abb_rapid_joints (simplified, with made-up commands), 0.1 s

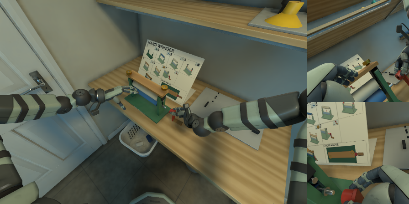R joints 122 25 31 122 7 42 48, 534 -61 95, 37 80 -47, 77 -55 -32, 17, tips 13 24 104, 20 53 106, 7 54 105, -8 36 47. L joints 127 50 17 103 -37 -23 -62, 522 154 175, 11 -66 -74, -56 57 -60, 81, tips 13 10 103, 18 -89 104, 3 -89 105, -11 -90 102. Torso joints 733. Base. Camera 134 9 605, 67 6 -74, 9 -100 0
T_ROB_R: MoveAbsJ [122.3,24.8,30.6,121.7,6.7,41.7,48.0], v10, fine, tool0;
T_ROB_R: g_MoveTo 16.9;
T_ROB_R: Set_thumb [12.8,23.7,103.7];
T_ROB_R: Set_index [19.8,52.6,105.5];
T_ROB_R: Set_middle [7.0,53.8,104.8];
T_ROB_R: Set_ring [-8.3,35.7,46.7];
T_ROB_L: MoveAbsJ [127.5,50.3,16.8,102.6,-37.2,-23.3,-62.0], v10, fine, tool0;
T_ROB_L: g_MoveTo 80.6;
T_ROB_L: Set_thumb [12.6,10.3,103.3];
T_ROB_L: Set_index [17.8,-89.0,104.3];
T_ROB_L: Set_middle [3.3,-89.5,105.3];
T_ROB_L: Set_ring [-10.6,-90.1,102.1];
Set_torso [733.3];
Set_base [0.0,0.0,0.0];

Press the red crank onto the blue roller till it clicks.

T_ROB_R: MoveAbsJ [118.7,23.2,32.7,119.0,6.8,43.6,52.5], v150, fine, tool0;
T_ROB_R: g_MoveTo 2.2;
T_ROB_R: Set_thumb [16.6,54.5,89.3];
T_ROB_R: Set_index [16.7,33.3,97.6];
T_ROB_R: Set_middle [4.8,37.9,96.8];
T_ROB_R: Set_ring [-8.3,35.7,46.6];
T_ROB_L: MoveAbsJ [127.6,50.3,16.8,102.7,-37.2,-23.3,-62.1], v10, fine, tool0;
Set_base [0.0,0.1,0.0];
